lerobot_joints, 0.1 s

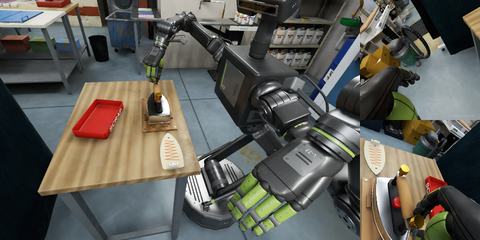R joints 124 62 -106 125 -78 57 -165, 394 -152 1012, 0 0 -100, 66 76 0, 19, tips 14 29 124, 23 64 125, 7 64 126, -10 43 56, -22 42 51. L joints -25 77 84 120 87 -115 27, 269 479 1099, 1 0 -100, -97 -26 -1, 96, tips 15 12 123, 21 -106 124, 4 -106 125, -13 -107 122, -28 -104 102. Torso joints 336. Base. Camera 462 596 1406, -20 -73 -65, -98 20 6
{"right_j1.pos": 124.2, "right_j2.pos": 61.8, "right_j3.pos": -105.9, "right_j4.pos": 124.9, "right_j5.pos": -77.7, "right_j6.pos": 56.8, "right_j7.pos": -165.2, "right_grip.pos": 20, "right_thumb_x.pos": 14.1, "right_thumb_y.pos": 29.4, "right_thumb_z.pos": 124.2, "right_index_x.pos": 23.3, "right_index_y.pos": 63.6, "right_index_z.pos": 125.0, "right_middle_x.pos": 6.7, "right_middle_y.pos": 63.8, "right_middle_z.pos": 125.8, "right_ring_x.pos": -10.5, "right_ring_y.pos": 43.0, "right_ring_z.pos": 55.9, "right_little_x.pos": -21.9, "right_little_y.pos": 41.8, "right_little_z.pos": 51.0, "left_j1.pos": -24.8, "left_j2.pos": 77.0, "left_j3.pos": 84.4, "left_j4.pos": 120.0, "left_j5.pos": 86.6, "left_j6.pos": -115.0, "left_j7.pos": 26.7, "left_grip.pos": 100, "left_thumb_x.pos": 15.0, "left_thumb_y.pos": 12.0, "left_thumb_z.pos": 123.1, "left_index_x.pos": 21.1, "left_index_y.pos": -105.7, "left_index_z.pos": 124.2, "left_middle_x.pos": 4.0, "left_middle_y.pos": -106.2, "left_middle_z.pos": 125.3, "left_ring_x.pos": -12.6, "left_ring_y.pos": -106.9, "left_ring_z.pos": 121.5, "left_little_x.pos": -28.2, "left_little_y.pos": -104.4, "left_little_z.pos": 102.2, "t1.pos": 336.1, "forward.pos": 0.0, "left.pos": 0.0, "turn_left.pos": 0.0}

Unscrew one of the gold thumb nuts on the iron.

{"right_j1.pos": 124.9, "right_j2.pos": 61.5, "right_j3.pos": -106.2, "right_j4.pos": 125.5, "right_j5.pos": -79.3, "right_j6.pos": 57.4, "right_j7.pos": -161.3, "right_grip.pos": 22, "right_thumb_x.pos": 14.2, "right_thumb_y.pos": 27.8, "right_thumb_z.pos": 124.2, "right_index_x.pos": 23.3, "right_index_y.pos": 65.6, "right_index_z.pos": 125.0, "right_middle_x.pos": 6.7, "right_middle_y.pos": 65.8, "right_middle_z.pos": 125.8, "right_ring_x.pos": -10.6, "right_ring_y.pos": 42.7, "right_ring_z.pos": 55.8, "right_little_x.pos": -21.5, "right_little_y.pos": 41.7, "right_little_z.pos": 51.0, "left_j1.pos": -24.8, "left_j2.pos": 77.0, "left_j3.pos": 84.4, "left_j4.pos": 120.0, "left_j5.pos": 86.6, "left_j6.pos": -115.0, "left_j7.pos": 26.7, "left_grip.pos": 100, "left_thumb_x.pos": 15.0, "left_thumb_y.pos": 12.0, "left_thumb_z.pos": 123.1, "left_index_x.pos": 21.1, "left_index_y.pos": -105.6, "left_index_z.pos": 124.2, "left_middle_x.pos": 4.0, "left_middle_y.pos": -106.2, "left_middle_z.pos": 125.3, "left_ring_x.pos": -12.6, "left_ring_y.pos": -106.9, "left_ring_z.pos": 121.5, "left_little_x.pos": -28.2, "left_little_y.pos": -104.4, "left_little_z.pos": 102.2, "t1.pos": 336.1, "forward.pos": 0.0, "left.pos": 0.0, "turn_left.pos": 0.0}
